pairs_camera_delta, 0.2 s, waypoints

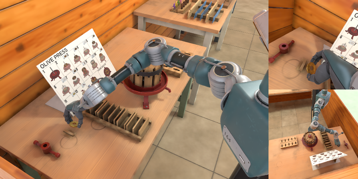R -277 154 1007, -13 85 51, -87 -34 35, 39, tips 15 19 125, 24 72 125, 6 72 126, -10 42 57, -22 41 52. Base. Camera 838, 1 -75 -67

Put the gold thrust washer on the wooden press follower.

position x=+16 y=-22 z=-3 rotation rx=+0.6 ry=+1.0 rz=-0.1 grip=-15 thumb thumb_x=+0 thumb_y=+8 thumb_z=-1 index index_x=+0 index_y=-3 index_z=+0 middle middle_x=+0 middle_y=-5 middle_z=-1 ring ring_x=+0 ring_y=+0 ring_z=+0 little little_x=+0 little_y=+0 little_z=+0
